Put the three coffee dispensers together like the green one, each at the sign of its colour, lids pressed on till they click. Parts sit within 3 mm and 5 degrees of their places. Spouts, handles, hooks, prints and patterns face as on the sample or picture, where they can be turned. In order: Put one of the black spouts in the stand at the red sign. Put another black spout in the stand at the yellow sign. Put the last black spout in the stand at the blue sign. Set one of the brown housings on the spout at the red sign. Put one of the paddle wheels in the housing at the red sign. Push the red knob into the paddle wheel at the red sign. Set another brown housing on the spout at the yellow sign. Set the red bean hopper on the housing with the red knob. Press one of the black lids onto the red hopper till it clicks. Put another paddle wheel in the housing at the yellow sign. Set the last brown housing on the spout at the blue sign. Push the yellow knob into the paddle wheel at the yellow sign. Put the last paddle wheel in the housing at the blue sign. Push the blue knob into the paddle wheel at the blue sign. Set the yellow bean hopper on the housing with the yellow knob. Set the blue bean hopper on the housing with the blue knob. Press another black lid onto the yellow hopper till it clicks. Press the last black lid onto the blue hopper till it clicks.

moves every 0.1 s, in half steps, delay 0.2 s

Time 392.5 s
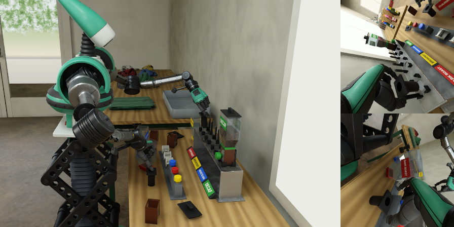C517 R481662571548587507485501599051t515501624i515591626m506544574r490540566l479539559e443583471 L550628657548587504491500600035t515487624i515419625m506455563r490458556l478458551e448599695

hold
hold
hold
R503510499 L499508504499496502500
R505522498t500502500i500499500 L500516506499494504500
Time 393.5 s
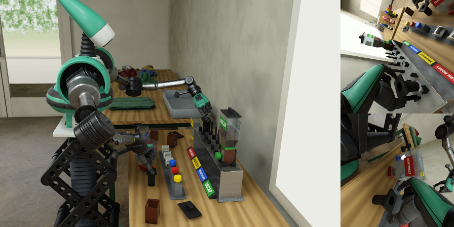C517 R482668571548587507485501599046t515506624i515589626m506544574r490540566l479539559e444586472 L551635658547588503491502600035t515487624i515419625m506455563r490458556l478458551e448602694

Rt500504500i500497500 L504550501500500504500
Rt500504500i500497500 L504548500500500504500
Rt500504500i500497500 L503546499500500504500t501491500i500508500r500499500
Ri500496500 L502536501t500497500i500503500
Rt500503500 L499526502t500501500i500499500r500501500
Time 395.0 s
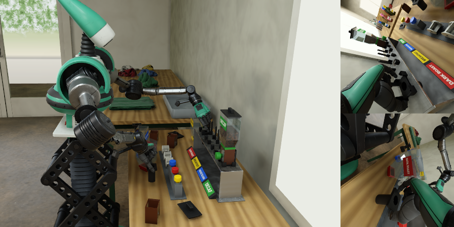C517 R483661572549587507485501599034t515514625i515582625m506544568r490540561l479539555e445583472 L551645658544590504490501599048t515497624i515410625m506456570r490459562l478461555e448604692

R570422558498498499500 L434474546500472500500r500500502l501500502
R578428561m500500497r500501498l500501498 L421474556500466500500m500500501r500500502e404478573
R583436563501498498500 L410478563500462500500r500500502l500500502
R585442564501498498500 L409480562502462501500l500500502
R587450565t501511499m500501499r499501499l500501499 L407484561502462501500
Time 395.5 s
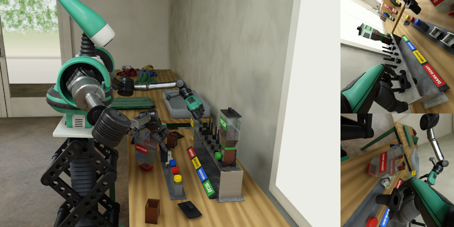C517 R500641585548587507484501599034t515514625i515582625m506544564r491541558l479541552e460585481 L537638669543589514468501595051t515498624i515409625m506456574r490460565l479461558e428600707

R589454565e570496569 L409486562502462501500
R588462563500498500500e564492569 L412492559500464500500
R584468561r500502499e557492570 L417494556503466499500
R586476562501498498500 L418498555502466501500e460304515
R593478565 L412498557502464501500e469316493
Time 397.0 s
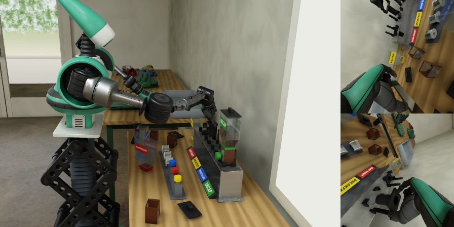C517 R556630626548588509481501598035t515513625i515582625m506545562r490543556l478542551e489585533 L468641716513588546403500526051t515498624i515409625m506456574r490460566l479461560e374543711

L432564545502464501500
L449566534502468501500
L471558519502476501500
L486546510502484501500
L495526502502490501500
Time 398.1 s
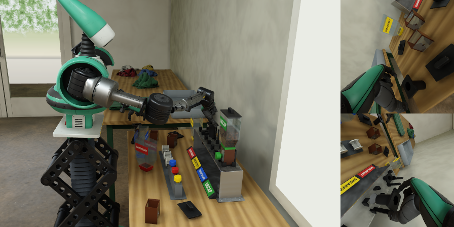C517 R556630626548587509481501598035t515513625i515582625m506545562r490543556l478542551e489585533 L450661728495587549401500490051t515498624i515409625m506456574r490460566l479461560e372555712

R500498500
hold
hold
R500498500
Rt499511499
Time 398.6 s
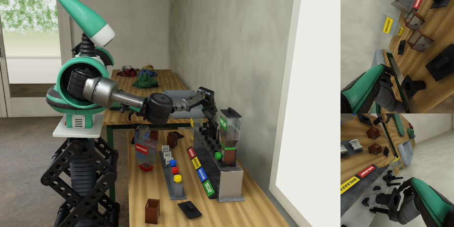C517 R556630626548587509481501598035t516514624i514582625m506545562r490543556l478542551e489585533 L450661728495587549401500490051t515498624i515409625m506456574r490460566l479461560e372555712

hold
R500502500 L500502500
R496512499500498496500 L499512497498500499500
R494524500500498494500 L499524497t500497500i500504500
R494532498500498494500 L499532497t500495500i500505500
R496534499 L501532498i500505500
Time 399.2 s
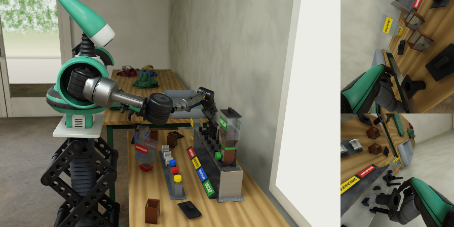C517 R556631626550586509480501598035t515513624i514582625m506545562r490543556l478542551e489586532 L450662728495587548401500490051t515498624i515409625m506456574r490460566l479461560e373556713

R501534498 L500528500t500496500i500505500
R500538500e497510507 L500522500t500496500i500505500
R502544501501500503500e498512512 Lt500496500i500505500
R504548501500500504500 Lt500496500i500505500
R504550501500500506500 Lt500496500i500505500
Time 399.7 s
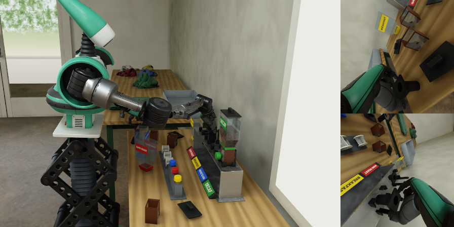C517 R555640626551586509480501598035t515513624i514582625m506545562r490543556l478542551e487590533 L450669727495588548401500490040t515492624i515417625m506456574r490460566l479461560e377559715

R503544499t500508500i501493500 Lt500501500i500501500
R501536498499500502500t500502500i500498500 L500500500t500496500i500504500m500500499
R500524500t500499500i500501500 L500496500t501491499i501508499m500500497r500500497l500500498
R500512500i500501500 L501480498500502500500t501488499i501510499l501500497
R500504500t500498500i500501500 L506462496498506499500m500500497r500500497
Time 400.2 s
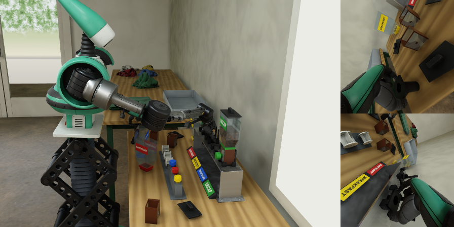C517 R556651626548587509480501598036t515513624i514583625m506545562r490543556l478542551e486594537 L450669727495588548401500490037t515490624i515420625m506456574r490460566l479461560e377559715

Rt500498500i500502500 L519446488500512500500t500488499i501512499m500500497r500500497l501499497
R501494498t500493500i501506500m500499503r500499502l500499501 L536438477500518500500m500500497r500500497
R500478500i501506500m500499507r500497503l501498505 L556436459500524500500m500500497r500500497l500500498
R501460498t500499500i501501500m500499507r500498506 L568438444500528500500m500500497r500500497l500500498
R498454493501504503500i500497500m500500506l500499503 L573444431500530500500
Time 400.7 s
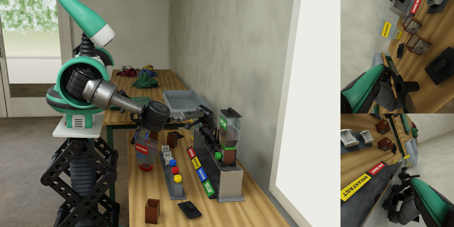C517 R556652626548587509480501598043t515508624i515588625m506544564r490542557l478541551e486594537 L455658724500588548400500499035t515489624i515421625m506456569r490460561l479460555e373553713

R495458479503510503500i500496500m500500505l500500502 L572450427500530500500m500500497r500499497l500499498
R487466461506518507500r500500502l500500502 L572456422500530500500
R481476437508526507500r500500502 L573460420501528498500e536520518
R473486419509532510500m500500501r500500502l500500502 L571464418499528497500m500499498r499499499l500499499
R466490408510534512500m500500501r500500502e473494396 L571464418499530497500
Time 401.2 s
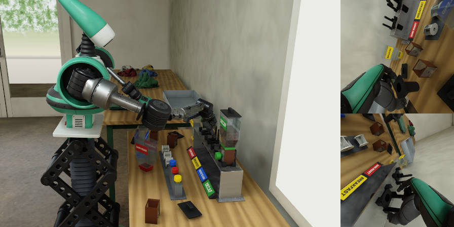C517 R555642620546588507488498599042t515508624i515586625m506543573r490541563l478540557e486591525 L474645707512588547403500525035t515489624i515421625m506456565r491459557l479459552e381553716

R463494405512536513500r500500502l500500502e464494397 L568468415500530500500
R461498404512538513500l501500501 L570470415500530500500r500499499
R459498404512538513500r500499501 L571472413500530500500
R457500405511538515500l501500501 L570474415498530499500
R457500405511538515500 L569476413498528499500
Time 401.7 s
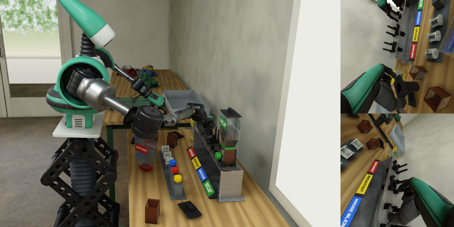C517 R546640597540592503520488597041t515508624i515586625m506543574r490541565l478539559e476590500 L492637686524587542412501548036t515489624i515421625m506455563r490458556l478458551e396562720

R456502407512538513500 L569476413501528498500
R453504408510538512500 L569478413501530498500
R453504408510538512500 L569480413501530498500
R451506409511538515500 L567482412498530499500
R451506409512538513500 L568482410498530499500e594528471
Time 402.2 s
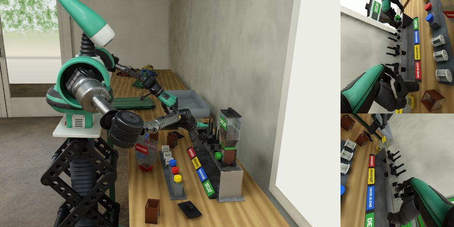C517 R534641574531595501551483584041t515508624i515586625m506543574r490540566l479539560e460587481 L509632664534587535427501569036t515489624i515421625m506455563r490458556l478458551e417574719

R448506410512538513500 L568482410500528500500
R446508409510538512500 L568484410501528498500
R446510411510538514500 L566486409499530497500
R445510413512538513500 L567488412499530497500
R442510414512538513500 L568490410498530499500
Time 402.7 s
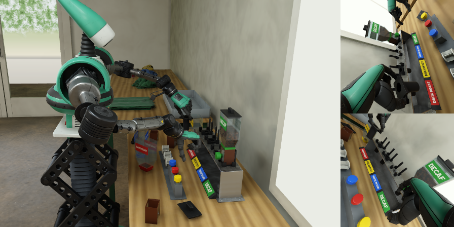C517 R521642551521598502577482561041t515508624i515586625m506543574r490540566l479539560e441575469 L527628641541587526446500584036t515489624i515421625m506455563r490457556l478458551e440581710

R440514414512538513500 L568492410500528500500
R440516416512538513500 L566494409500528500500
R440520416512538513500e441438497 L566496409501530498500e571498424
R438522419512538513500e440450501 L566498409499530497500e567496418
R438526421512538513500 L565502413499528497500
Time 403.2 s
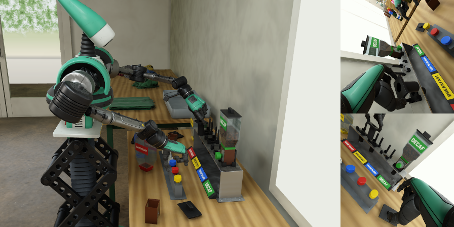C517 R506645530513599507594485532041t515508624i515586625m506543574r490540566l479539560e425557465 L544625618546587515469500595036t515489624i515421625m506455563r490458556l478458551e460583693

R436534425511538515500 L557508423498524499500
R441542431510536512500 L547512437498520499500
R451550443508532512500 L531518456498516499500t502488499
R463554461507528509500 L517520477501510498500
R480546480505520508500 L507512492
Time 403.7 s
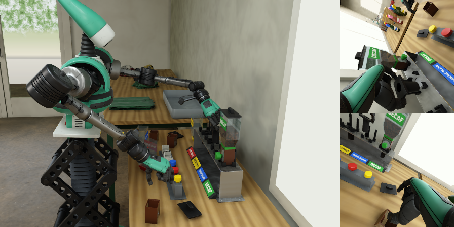C517 R491654511506599514600494499041t515508624i515586625m506543574r490540566l479539560e414551466 L558627597549587504491501600036t515489624i515421625m506455563r490457556l478458551e471584673

R491534490504514506500
hold
L499500502
hold
R499500502 Lt500489499
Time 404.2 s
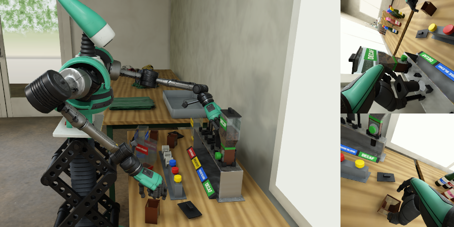C517 R487662507504598518599499486041t515508624i515586625m506543574r490540566l479539560e415554465 L560629595550587502494501600036t516489624i515421625m506455563r490458556l478458551e472584671

hold
R499508502 L498508499
R498520499498502499500i500499500 L496518499501502496500
R498530499t500504500i500495500 L496528499
R498532499i500495500 L498530499501500496500
R497530501t500504500i500495500 L498534499
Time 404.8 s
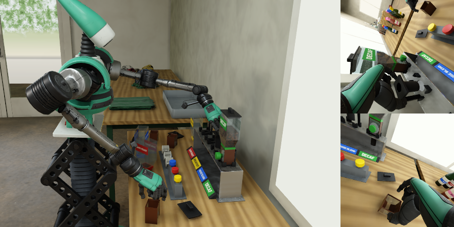C517 R487665507504598517599499485041t515508624i515585625m506543574r490540566l479539560e417557465 L559631595551586502494500600036t516489624i515421625m506455563r490457556l478458551e471586671

R498526499t500504500i500495500 L500536500
R499516502i500495500 L502542501499500502500
R500508500t500503500i500495500 L502548501499500504500
Rt500504500i500495500 L504550501499500504500
Rt500504500i500495500 L503548499500500504500t499490500i501511499
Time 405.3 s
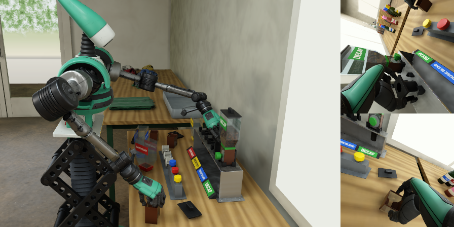C517 R486671507504598517599499485031t515514624i515577625m506543574r490540566l479539560e420561464 L559641595551586503494500600036t516489624i515421625m506455563r490457556l478458551e470591669

Rt500499500i500499500 L502540501t499495500i500505500
Rt500504499i500496499m500500499l500500499 L500530500t501500500i500499500
Rt500509499i501492499m500500497r500500497l500500497 L499518502t501501500
Rt500512498i501490498 Lt501502500i501499500
R502488501m500500497r500500497l501500497 Lt500502500i501499500
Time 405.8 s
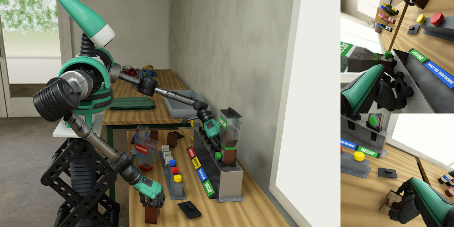C517 R487672507504598517599499485028t515516624i515574625m506543574r490540566l479539559e420561464 L560651595549587503494500600038t516490624i515419626m506455563r490457556l478458551e470594665

R507476503t501511499i501488498m500500497r500500497l501501498 Lt501504500i501497500
R522462510m500500497r500500497l501501498 L499488502t500507500i500493500m500501505r500500503l500501502e504488506
R542458520m500500497r500500497l500500498 L499470502t499500500i500498500m500501511r500502509l501503507
R559450535 L497456501t499491500i500499500r500502510l501502508
R573444551t501512498i501490498m500500497r500501497l500500498 L488458504t500488500i500499500
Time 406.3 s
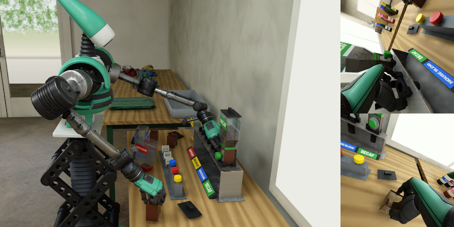C517 R489666508504598517599498485027t515517624i515573625m506543569r490540561l479540555e419559465 L560650595549587503494500600045t516495624i515413626m506456566r490458558l478459552e470592666

R576440565 L469466508499500504500t500489500i500499500m500500502l500500502
R574442575m500500497l500501498 L445480516497500507500t500490500
R570444582 L423494524497498514500t500491500
R565446588i502489498m500501498r499501499l500501498 L405506531496498522500t500492500e465498570
R559450593501498498500 L396516534494498528500t500491500e461500569
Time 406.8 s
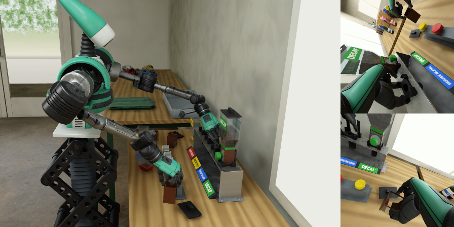C517 R507653522504598517599499485026t515517624i515573625m506544564r491541558l479541552e430565465 L552642597546589502494501600030t515480625i515413625m506457574r490460566l479461559e467590677

R555454598501496498500 L393524535493498529500t500500499i500505500r500500499
R552458601501494498500m500501499r500501499 L394532537493496531500t500501500i500501500
R548458606500494500500e592538545 L398540539493496531500t500497500i500505500
R544462606500494500500 L401548542493496531500t500498500i500509500
R540462609500492500500 L405556541493498529500t500497500i500512500
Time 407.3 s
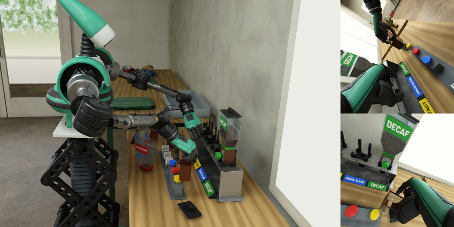C517 R521641546504598518599498487027t515517624i515573625m506545563r490542556l478541551e450577473 L526648606525597498491504599023t515474624i515415625m506457574r490460566l479461559e456592693

R536468610500492500500 L417562539494498528500t500498500i500512500
R533468611501492498500 L434560535495498524500i500513500r500500501
R531472612501492498500e578516583 L453552527498498516500t500499500i500502500
R528474613501492498500e574508588 L471540519t501493498i501506498m500500499r500500499l500500499
R527476615500492500500e567506594 L486524510t500499500i500505500m500500501r500500499l501500500
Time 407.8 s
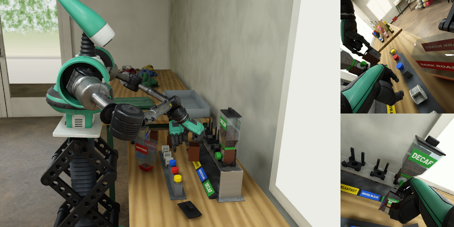C517 R531633574502598519600499494027t515517624i516573625m506545562r490542556l478541551e471583490 L505662615503600493487507599010t515470624i515432626m506457574r490460566l479461559e445596700

R525476616500492500500e559506599 L494510504t500499499i500505499m500500499
R522478617501492498500e549502602 Lt500497499i500507499m500500498r500500498l500499499
R520482617501492498500e542500603 L500500500t500502500i500499500m500499500r500500501l500500501
R520484617501492498500e535496607 Lt500499500i500502500m500500501r500500501l499500500
R520488617500492500500e528494609 Lt500495499i501505499m500500498r500500498l500500498
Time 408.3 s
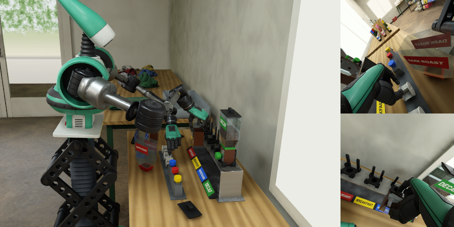C517 R537628603501598519600499501027t515517624i516573625m506545562r490542556l478541551e486584515 L502666617501600494487507599003t516466623i516439624m506456573r490460565l479461559e443597701

R520488618501492498500e518492611 Lt500492498i501509497l501500497
R520492618501492498500e510492615 Lt499504501i499497501m500501500r500500499l501500500
R522494619501494498500e501488618 Lm500500502r500500502l500500502
R523500615501494498500e491486621 Lt500507502
R527506606503494499500e483478615 Lm500500502r500500502
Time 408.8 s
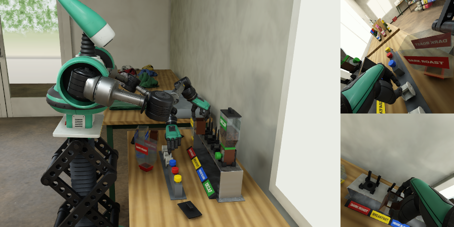C517 R542625633499598518600500508027t515517624i516573625m506545562r490542556l478541551e490582544 L502666617501600494487507599000t515464623i516441624m506457572r490460564l479461558e444597701

R530512590503494499500e478470609 Lm500500501
R534516564e476468587
R533514538e478480564
R525510514
R512506502t502511499r500501499
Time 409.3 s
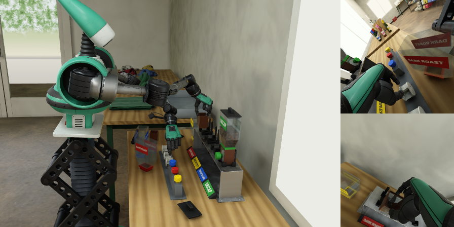C517 R548628655497598518599501512027t515517624i516573625m506545562r490542556l478541551e484576569 L502667617501600494487507599007t515469624i515437625m507457574r490460566l478461559e444597701

hold
hold
hold
hold
R511506500498498499500
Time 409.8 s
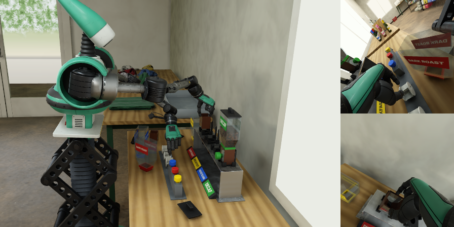C517 R550629656498598519599500512027t516517625i516573625m506545562r490543556l478541551e484576570 L502666617502600494487507599007t515469624i515437625m507457574r490460566l478461559e444597701

R517516500498496499500t500510498i500490498
R515526501t500509499i500491499
R504532500t500506499i500493499
R500528500t501503500i501498500
R501522498t501500500i501501500
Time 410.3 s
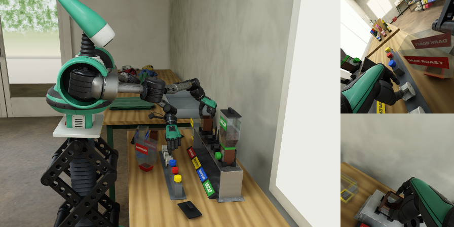C517 R553634657497598518599500514028t516516624i515573625m506545562r490543556l478541551e481577574 L502666617502600494487507599007t515469624i515437625m507457574r490460566l478461559e444597701

R500512500i501502500
Rt500499500i500503500
Rt500498500i500503500
R502496501t499495500i500507500m500499502r500499501l500499501 L500502500
R502482501t499495500m500499506r500499502l501497503 L500510500498500499500
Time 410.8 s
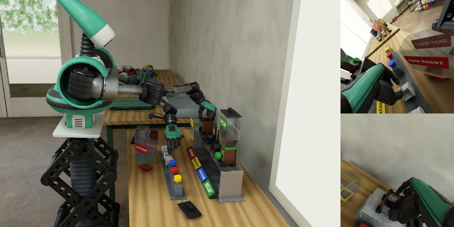C517 R553637656498598518599500514032t516514625i515576625m506545562r490543556l478541551e481579574 L502666617502600494487507599007t515469624i515437625m507457574r490460566l478461559e444597701

R500464500500498500500t499504500i500499500m500498512r500498510l501498509 L500520500496500499500t500497500i500503500
R496450494498492499500t499507500i500494500m500499509l501499507 L498526499494500498500t500495500i501505500
R493446485499482497500t499503500i499498500m500500506l500500505 L498528499t500495500i501505500
R484450464499472497500t500502500i500499500 L498526499t500495500i501505500
R474462443499466497500t500501500l500500501e541490389 L501520498t500496500i501505500e504504495
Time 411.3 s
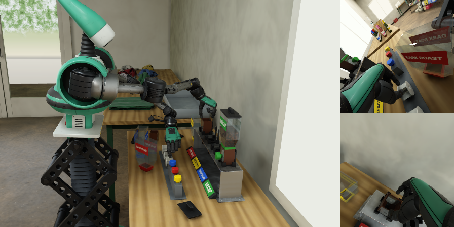C517 R552628656498598517598499519029t515516625i515576626m506543574r490540565l479539559e484576570 L502671617502600491487510599001t515465624i516441626m507457574r490460566l478461559e443600700

R467474428499462497500i500499500 L501512498t499496500i500505500
R461484421499460497500 L500504500500500500500t499496500i500505500
R458490418499458497500 Lt500495500
R458492418499458497500 Lt501497499i501504499
R460490419498458499500 Lt501494497i501507497m500500497r500500497l501500498
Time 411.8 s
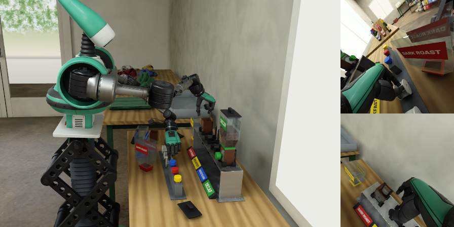C517 R545621639497599515587495549028t515517625i515576626m506544575r490541566l479539560e491576541 L502674617502600491487510599000t515460625i516446626m507457574r490460566l478461559e443600699

R460492419496458499500e489496404 L500498500
R459492421497456497500e483494408 L500482500t501492497i502509497m500500497r500500497l501500497
R457492420499456497500 L501462503t501492498i501508498m500500497r500500497
R457492420498458499500 L510440514m500500497r500500497l500500498
R458492418498458499500 L519426529m500500497r500500497l500500498
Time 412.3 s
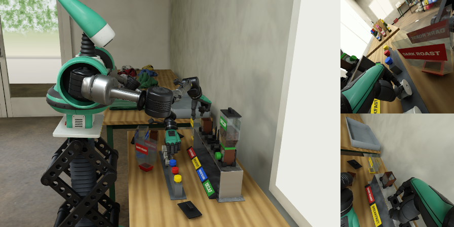C517 R535619619496599512564494577028t515517625i515576626m506544575r490541566l479539560e488576516 L502671617502600490487510599000t515460624i517447626m507456571r490460562l479461556e443599700

R459492421497458497500 L530414539
R457494420497458497500 L536408546m500500497r500499498l500499498
R457496420498458499500 L544406548502500501500
R457500420498458499500 L548408550504500501500e514458509
R457508420499458497500 L553412552506500502500m500499499r499499499e520460503
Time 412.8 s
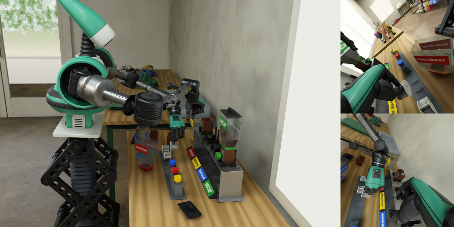C517 R524617599496600508533494594028t515517625i515576626m506544575r490541566l479539560e480576498 L509650626503600491487509599000t515460624i516448626m507456566r490459559l479460553e442591705

R459514423499458497500 L557416553506500502500e524464498
R460528425496458499500 L563422554506500502500e529470490
R461540432496458499500 L568426553
R466556442497458497500 L573432555506500500500
R473570452499458497500 L577440557506500500500
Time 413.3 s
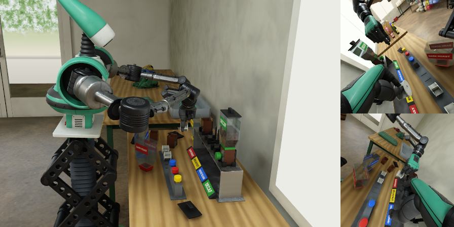C517 R514622580497600504498496600028t515517625i515576626m506544575r490541566l479539560e470577487 L524629640502600495487505599000t515460624i516448626m507455565r490459558l478460553e449582704

R479580464499458497500 L586448556506500500500
R486586474497458497500e505522510 L589462554
R489588483497458497500 L584480549504500500500
R494586487497460497500 L573496540
R494578493499462497500 L550510525
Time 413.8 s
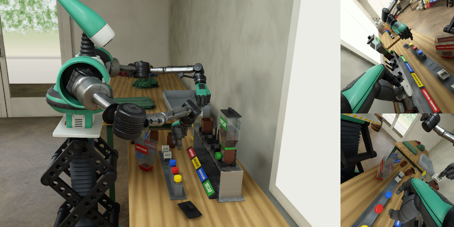C517 R509642571499600501462498593028t515517625i515576626m506544575r490541566l479539560e469583487 L544618654501600498487502599000t515460624i516448626m507455565r490459558l478460553e462576692

R497568497499468497500 L529520515
R498550499499476497500 L512516507
R498536499499484497500
R498518499 L500500500
hold
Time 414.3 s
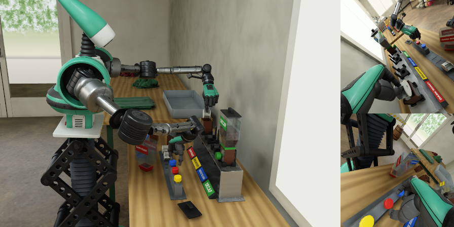C517 R508657570500600500441500580028t515517625i515576626m506544575r490541566l479539560e472590493 L552621657501600499487501599000t515460624i516448626m507455565r490459558l478460553e469575683

hold
hold
L500500500497498501500
L499502502494494500500
L499504502492492499500
L499504502492490499500
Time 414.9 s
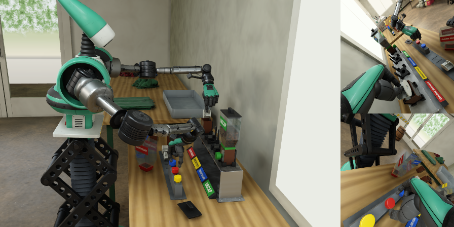C517 R508658570500600500440500580028t515517625i515576626m506544575r490541566l479539560e472590494 L552621657501600498486502599000t515460624i516448626m507455565r490459558l478460553e468575683

R500498500500498500500 L499502502494490500500
R500502500 L500502500494490500500
R499512502 L500502500494490498500
R499524502498500499500t500503500i500497500 L500506500493492497500e487504517
R499530502t500505500i500494500 L499516502494494498500
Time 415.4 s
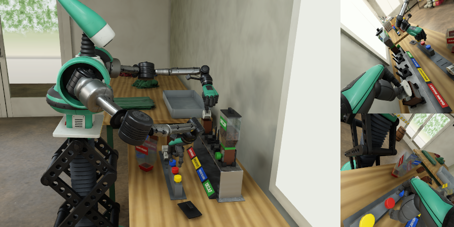C517 R508658570500600500439500579028t515517625i515576626m506544575r490541566l479539560e472590494 L552622657502600492478508597000t515460624i516448626m507455565r490459558l478460553e466578687

R500530500t500505500 L499528502
R498528499t500505500i500494500 L498544499
R500522500t500505500i500494500 L499552497
R500512500t500505500i500494500 L499552497
Rt500505500i500494500 L500546500t502491498r500499500
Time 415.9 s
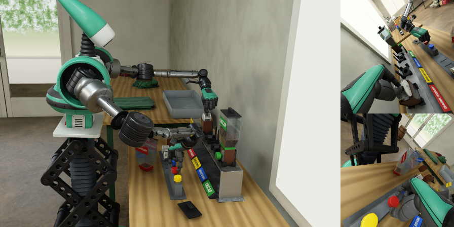C517 R508666570501600499439501579019t515522625i515569626m506544575r490541566l479539560e472593496 L552629657503599489474511596000t515460624i516448626m507455565r490459558l478460553e465581687

Rt500504499i500496499m500500499 L500534500
Rt500507498i501493498m500500497r500500497l500500498 L500522500t502494498i501505498
Rl501500497 L500510500t500498499i500502499r500501500
Rt500510498i501491498m500500497r500500497 Lt500501499i500499500r500501500
Rm500500497r500500497l501501497 Lt500500499
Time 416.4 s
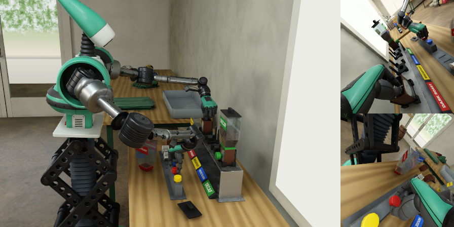C517 R508666570501600499439501579016t515524625i515566626m507544573r490541564l479539559e472593496 L552638657503599489474511596000t515461625i517449626m507455565r490458558l478460553e465584685

Lt500501500i499496501
Rm500500497r500500497l500500498 Lt500501500i499495501
Rm500500497r500501498l500501498 Lt500503500i499491500m500500501r500500501l500500501
Lt501503499i499490499m500501505r500500502
Rm500500497r500501499 Lt501503499i500494499m500501507l500500502
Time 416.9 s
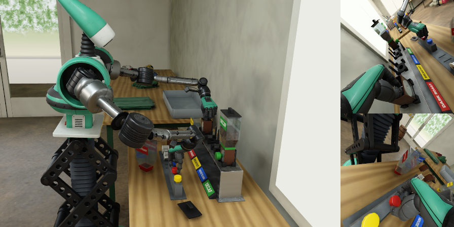C517 R508666570501600499439501579015t515525624i515566626m507544568r490540560l479540555e472593496 L552638657503599489474511596000t514464625i516448626m507455565r490459558l478460553e465584685

Lt500504500i499496500m500501504r500500502
R500498500 Lt499504501m500500505r500501506l501501505
R500482500e502486494 Lt500500501i500498500m500500503r500501505
R500462500 L500500500t500497500i500501500m500500499r500500501l501500501
R499442502 L500490500r500500497l500500497
